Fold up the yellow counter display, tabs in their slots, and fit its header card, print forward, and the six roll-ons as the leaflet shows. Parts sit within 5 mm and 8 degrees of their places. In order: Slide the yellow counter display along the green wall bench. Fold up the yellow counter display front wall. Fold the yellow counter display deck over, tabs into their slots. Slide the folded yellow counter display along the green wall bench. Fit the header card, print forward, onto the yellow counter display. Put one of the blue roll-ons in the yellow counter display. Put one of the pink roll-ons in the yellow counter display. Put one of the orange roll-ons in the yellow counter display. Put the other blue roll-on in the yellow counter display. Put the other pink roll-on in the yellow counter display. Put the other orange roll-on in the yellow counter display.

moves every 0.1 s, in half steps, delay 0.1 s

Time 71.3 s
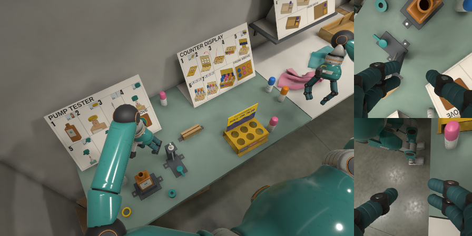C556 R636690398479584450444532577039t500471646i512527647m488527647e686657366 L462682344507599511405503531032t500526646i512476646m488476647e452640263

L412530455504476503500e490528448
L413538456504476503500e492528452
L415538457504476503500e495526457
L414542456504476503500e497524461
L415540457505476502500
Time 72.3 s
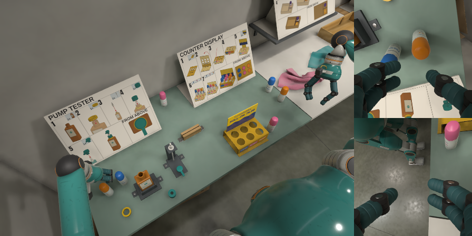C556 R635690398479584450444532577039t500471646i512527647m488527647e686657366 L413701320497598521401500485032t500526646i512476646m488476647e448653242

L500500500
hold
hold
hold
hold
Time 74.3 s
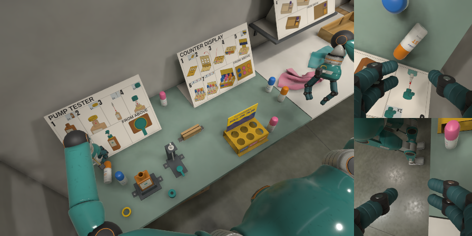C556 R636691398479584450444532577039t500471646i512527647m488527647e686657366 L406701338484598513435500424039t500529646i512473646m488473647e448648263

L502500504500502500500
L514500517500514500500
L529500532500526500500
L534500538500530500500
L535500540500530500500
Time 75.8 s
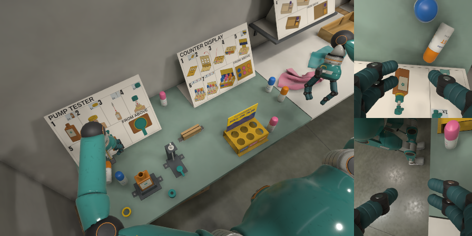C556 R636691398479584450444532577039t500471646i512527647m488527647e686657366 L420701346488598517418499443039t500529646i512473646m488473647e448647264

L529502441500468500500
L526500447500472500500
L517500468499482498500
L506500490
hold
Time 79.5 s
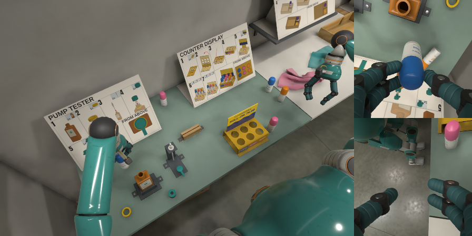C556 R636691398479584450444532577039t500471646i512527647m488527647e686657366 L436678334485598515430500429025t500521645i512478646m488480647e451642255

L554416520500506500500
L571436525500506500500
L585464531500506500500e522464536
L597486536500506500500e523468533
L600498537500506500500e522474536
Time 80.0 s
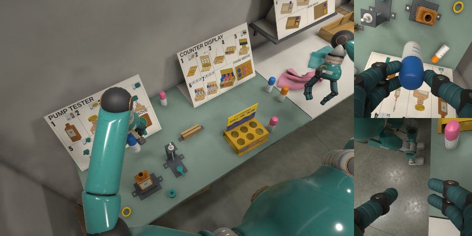C556 R636690398479584450444532577039t500471646i512527647m488527647e686657366 L454656340486598516425500433025t500521645i512478646m488480647e456632265

L600500537500506500500e523476542
L600500537500506500500
L600500537499506498500e523486556
L600502537499506498500
L600500537502506499500
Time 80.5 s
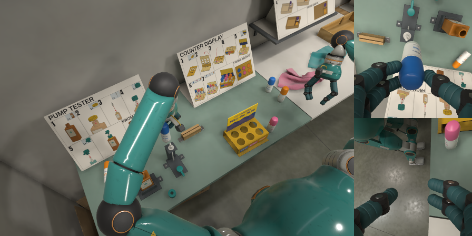C556 R636690398479584450444532577039t500471646i512527647m488527647e686657366 L479655349486598516422499437025t500521645i512478646m488480647e463626277

L600500537502506499500
L600500537499506498500e548478554
L600500537499506498500e555476554
L600500537502506499500e558480553
L600500537502506499500e563484552
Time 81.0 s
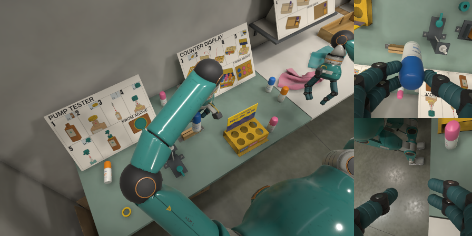C556 R636690398479584450444532577039t500471646i512527647m488527647e686657366 L510656360488598516419500442025t500521645i512478646m488480647e475620292

L600504537500506500500e565488553
L593518533500506500500
L586540533502506499500e543518558
L572564527502506499500e528532555
L560582522500506500500e521530543
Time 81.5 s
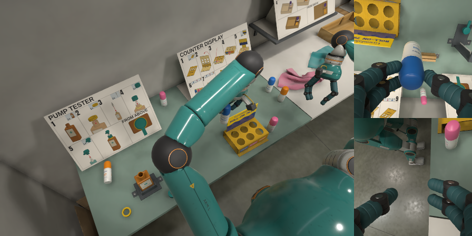C556 R636691398479584450444532577039t500471646i512527647m488527647e686657366 L536660369489598517415500447025t500521645i512478646m488480647e491619307

L552588517500506500500e518528538
L551590518502506499500e518530538
L547590520501506497500e520532537
L540588519499506498500e522534536
L520576523e512534530
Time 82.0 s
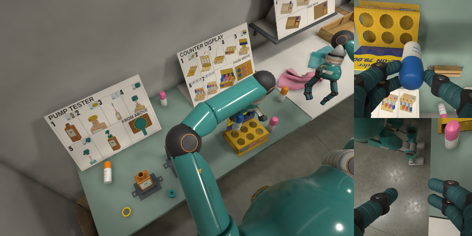C556 R636691398479584450444532577039t500471646i512527647m488527647e686657366 L550681374489598518413500451025t500521645i512478646m488480647e498628319

L500560525e503530523
L494534515
L497510504
L500498500
hold
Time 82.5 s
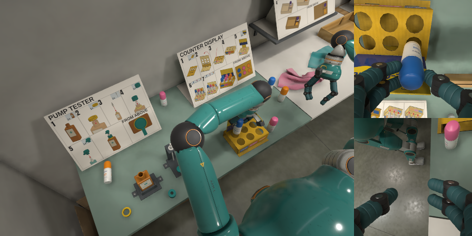C556 R635691398479584450444532577039t500471646i512527647m488527647e686657366 L553697379490598518412500453025t500521645i512478646m488480647e500634324

L498502501
L496514502
L492528502
L494534501
L497536499
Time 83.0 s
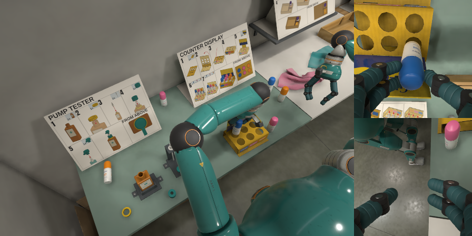C556 R636691398479584450444532577039t500471646i512527647m488527647e686657366 L553699380490598518412500453025t500521645i512478646m488480647e499636325

L500544500
L502552499
L501546497e500516509
L500532500e500508504
L500516500
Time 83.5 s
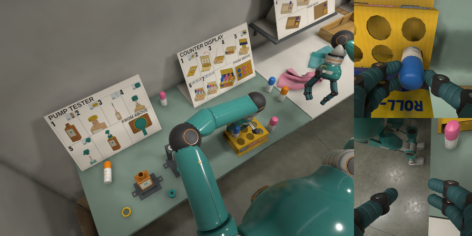C556 R636691398479584450444532577039t500471646i512527647m488527647e686657366 L552711380490598518412500453025t500521645i512478646m488480647e498641327

hold
hold
R481506494510472497500 Lt500492498i500507498m500507498
R461510492519446494500 Lt500497499i500502499m500502499
R451510490524438494500 Lt500501500i500499500m500499500
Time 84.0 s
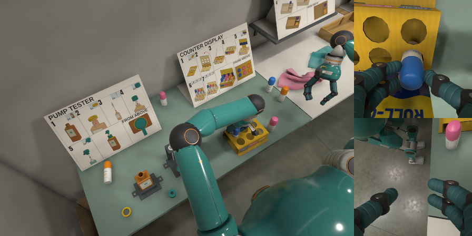C556 R634691397484586451438530573039t500471646i512527647m488527647e685657367 L552714380490598518412500453025t500521645i512478646m488480647e498641328

R455510488526438497500 L497496499t500502500i500498500m500498500
R457510487526438502500 L499468494t500503500i500497500m500497500
R457510487524440503500 L497440486
R457510487525440504500 L471442463i500499500m500497500
R457512487524438507500 L442462440i500501500e437468448
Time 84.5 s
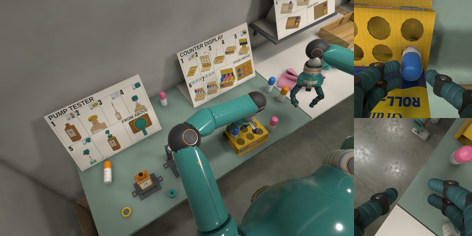C556 R622694395510595472407519532039t500471646i512527647m488527647e678653373 L552708378490598518412500453031t500524646i512475646m488477647e497638326

R458512486521438509500e492488502 L427476428m500499500e424472436
R458512486522438511500 L423482426e422482431
R459512488521438514500 L424484427e424490427
R461512487518438515500 L422486428e427494421
R462510489517440518500 L422486428e431498415
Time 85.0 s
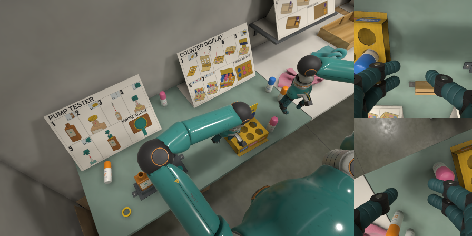C556 R611698392510600500403509476039t500471646i512527647m488527647e676651374 L533700360491598519412501453032t500525646i512476646m488475647e477632308

R462512489518438520500 L421488427e434504408
R462512489513438520500 L423486426e438510404
R465512490511442519500 L423486426e445516398
R478506494505464513500 L422486428e452520394
R492502498 L422486428e458528389
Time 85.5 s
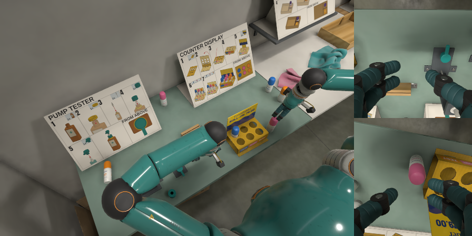C556 R600701390488598514431501428039t500471646i512527647m488527647e680653371 L511697340491598519412501453032t500525646i512476646m488475647e459634282

R498500501 L421486427e467534386
L422486428e478536384
L424484427
L425486429
L431488435
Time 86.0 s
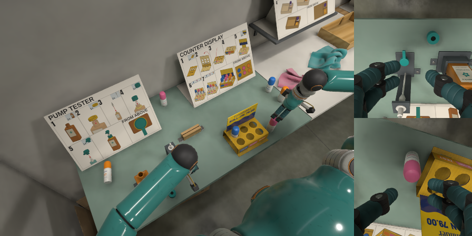C556 R599701390484598513435500424039t500471646i512527647m488527647e680653371 L489693320491598519412501453032t500525646i512476646m488475647e450644250

L443490445
L468494470
L489498492
L498500501
hold
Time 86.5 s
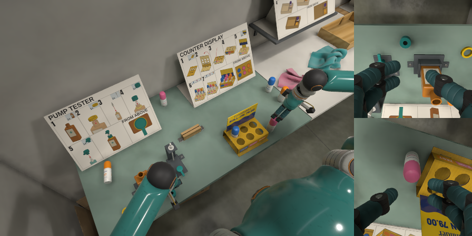C556 R599701390484598513435500424039t500471646i512527647m488527647e680653371 L477691309491598518412500453032t500525646i512476646m488475647e451652233

hold
hold
hold
R501500497
hold
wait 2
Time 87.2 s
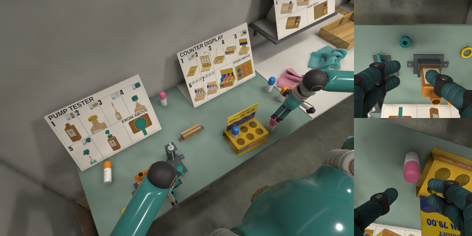C556 R599701390485598513435500424039t500471646i512527647m488527647e680653371 L477691309490598518412500453032t500525646i512476646m488475647e451652233

R499532503
R498562505
R499564503
R500550500501498502500
R500528500
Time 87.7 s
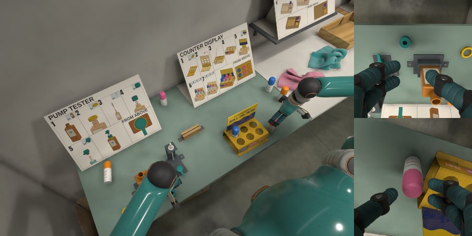C556 R598711390485598513434500424039t500471646i512527647m488527647e681654371 L477691309490598518412500453032t500525646i512476646m488475647e451652233

R500510500
hold
hold
Rt500505500i500495500m500496500
Rm500495500
Rt500505500i500494500m500495500
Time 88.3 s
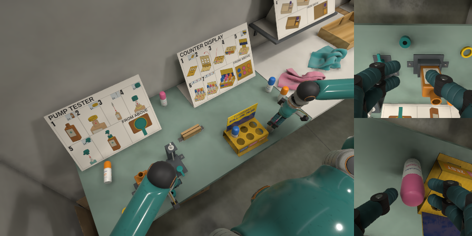C556 R598715390484598514435500424037t500472646i512526647m488526647e681655371 L477691309490598518412500453032t500525646i512476646m488475647e451652233

Rt500505500i500494500m500495500
Rt500503499i500498499m500498499
Rt500508497i500494498m500494498
Rt500514495i500490497m500490497
Rt500515494i500488496m500488496
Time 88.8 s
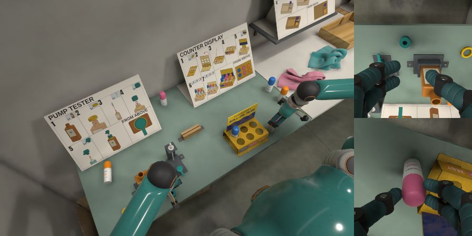C556 R598715390484598514435500424026t500478645i512521646m488521646e681655371 L477691309490598518412500453032t500525646i512476646m488475647e451652233

Rt500515494i500488496m500488496
Ri500488496m500488496
Rt500515495
hold
R500494500
R500468500500502500500
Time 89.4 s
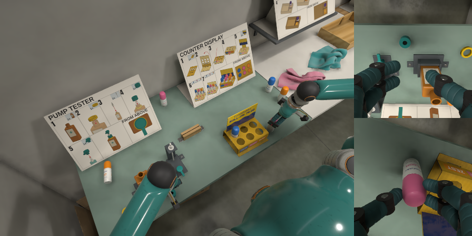C556 R598715390484598514435500424024t500479645i512520646m488521646e681655371 L477691309490598518412500453032t500525646i512476646m488475647e451652233

R500438500500504500500
R498414501500510500500
R492408498500518500500
R466424489500524500500
R438446482499526498500e431454540
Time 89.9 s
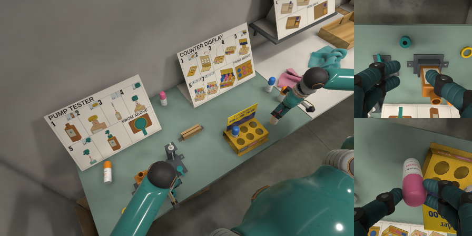C556 R597696390485598515428500431024t500479645i512520646m488521646e679652372 L477691309490598518412500453032t500525646i512476646m488475647e451652233

R416472475499524498500e412448543
R407492471500522500500t500514495e402454542
R405504472500520500500e399460537
R412510480501518502500e403468528
R437526498501512502500e434488520
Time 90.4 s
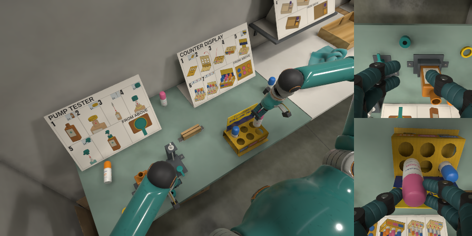C556 R576691384489598518416501446024t500479645i512520646m488521646e655640383 L477691309490598518412500453032t500525646i512476646m488475647e451652234

R464540513e466506516
R487528514
R497510506
hold
hold
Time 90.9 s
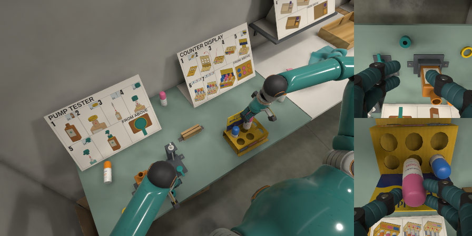C556 R566697385490598519413500451024t500479645i512520646m488521646e645639387 L477691309490598518412500453032t500525646i512476646m488475647e451652233

R496510502497500504500
R492520502497500506500
hold
R498504501
R500500500
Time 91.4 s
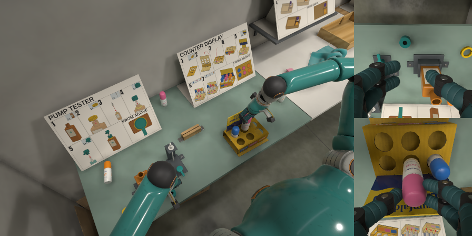C556 R565700386487598517413497451024t500479645i512520646m488521646e646641387 L477691309490598518412500453032t500525646i512476646m488475647e451652233

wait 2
R500504500499500503500
R501510502
R503522501
R500532500
R500544500
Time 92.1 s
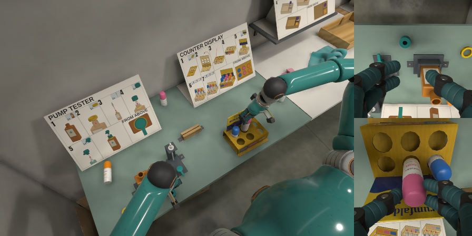C556 R565703386486598517413496451024t500479645i512520646m488521646e647642388 L477691309490598518412500453032t500525646i512476646m488475647e451652233

R500552500
R499544498
R500532500e497506504
R500518500
hold
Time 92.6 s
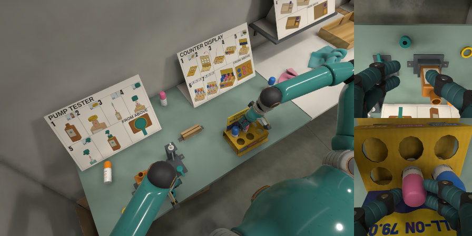C556 R565714386486598517413496451024t500479645i512520646m488521646e645646390 L477691309490598518412500453032t500525646i512476646m488475647e451652233

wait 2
Rt500507498i500494498m500494498
Rt500499500i500499500m500499500
Rt500499500i500502500m500502500
Rt500498500i500503500m500503500
Ri500502500m500502500
hold
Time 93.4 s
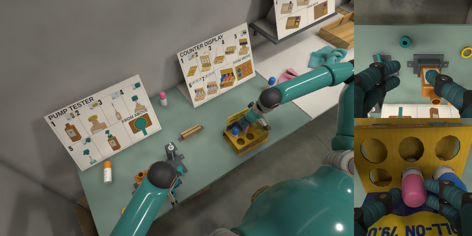C556 R565715386486597517413496451029t500477645i512522647m488523646e645646390 L477691309490598518412500453032t500525646i512476646m488475647e451652233

hold
hold
R503484496
R506456494
R525444500500502500500i500501500
R554456512500506500500t500499500
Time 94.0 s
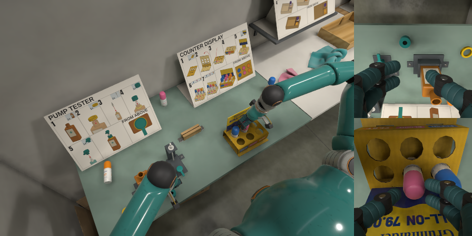C556 R566709385486597517413496451030t500476645i512523647m488524646e647645389 L477691309490598518412500453032t500525646i512476646m488475647e451652233

R579474521500510500500i500501500
R590488526501512497500m500501500
R591494533501512497500t500499500
R587496539501512497500
R588496545501512497500
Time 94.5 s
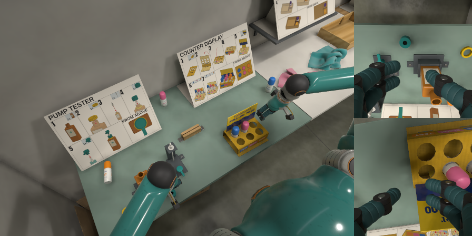C556 R589703392488598519408497460032t500475645i512524647m488524646e668648380 L477691309490598518412500453032t500525646i512476646m488475647e451652233

R586496549501512497500
R581496552501512497500
R577496558501514497500
R567496568501514497500
R550498580499512498500
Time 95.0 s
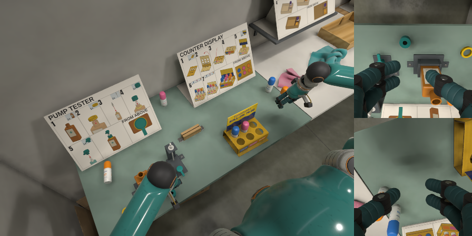C556 R610702404492598520405498470033t500475645i512524647m488524646e684655368 L477691309490598518412500453032t500525646i512476646m488475647e451652233

R535498590501512497500
R528498594501512497500
R523496588501512497500
R521498577502510499500
R516498555502506499500
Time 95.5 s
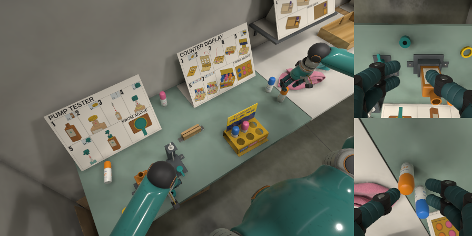C556 R621702427495598519402499481033t500475645i512524647m488524646e681655371 L477691309490598518412500453032t500525646i512476646m488475647e451652233

R506500524
R500498504502502499500
hold
hold
R498532501t500497500i500503500m500503500
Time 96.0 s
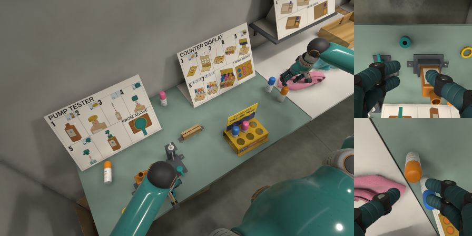C556 R623701434497598520401500484033t500475645i512524647m488524646e679655373 L477691309490598518412500453032t500525646i512476646m488475647e451652233

R499562503
R499566503i500503500
R500550500
R499530498
hold
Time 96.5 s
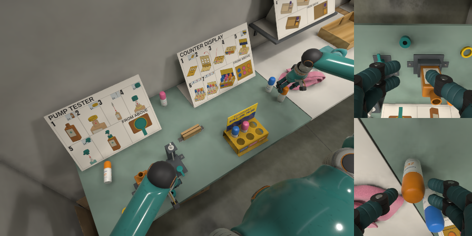C556 R623714435497598520401500484038t500472645i512527647m488527646e680656373 L477691309490598518412500453032t500525646i512476646m488475647e451652233

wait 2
Rt500504500i500495500m500495500
hold
Rt500504500i500495500
Rt500504500i500495500m500495500
Rt500504500i500495500m500495500
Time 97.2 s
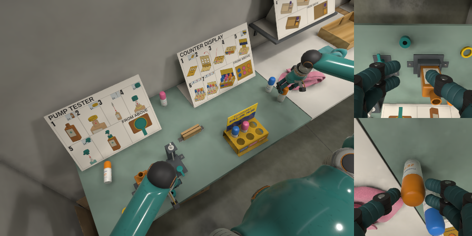C556 R623715434497598520401500484031t500475645i512523647m488523646e680657373 L477691309490598518412500453032t500525646i512476646m488475647e451652233

Rt500502500i500499500m500499500
Rt500506498i500496498m500497498
Rt500512496i500492497m500492497
Rt500515494i500489496m500488496
hold
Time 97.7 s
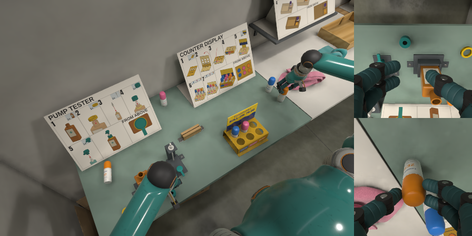C556 R623715435497598520401500484025t500478645i512520646m488521646e680657373 L477691309490598518412500453032t500525646i512476646m488475647e451652233

Rt500515494i500488496m500488496
Rt500514495
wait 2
R500484496
R498458488500498500500
R492448461501494502500
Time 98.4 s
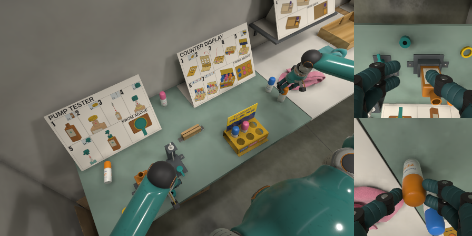C556 R623714434497598520401500484024t500479645i512520646m488521646e680657373 L477691309490598518412500453032t500525646i512476646m488475647e451652233

R487462425500490500500
R482476405500488500500
R480482401500486500500
R469480405500486500500
R449476419499486498500
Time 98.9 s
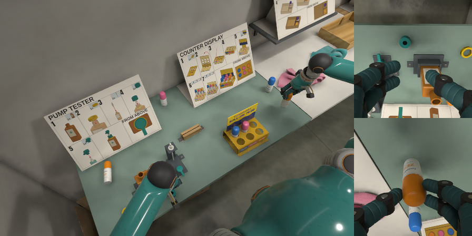C556 R619704415495598521403500475024t500479645i512520646m488521646e686656366 L477691309490598518412500453032t500525646i512476646m488475647e451652233

R429474432497486499500
R417474443498486501500
R413474449498486501500e438474550
R411472453498486501500e429470550
R410472456500486500500e420466546
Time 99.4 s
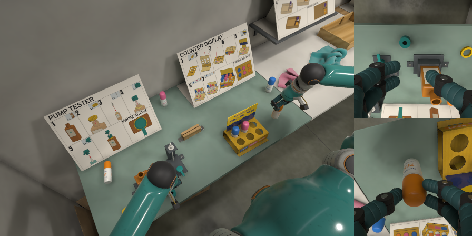C556 R599697397492598520407500463024t500479645i512520646m488521646e676652375 L477691309490598518412500453032t500525646i512476646m488475647e451652233

R408476461500486500500e416466541
R421494477498488501500
R449524503
R475536516
hold
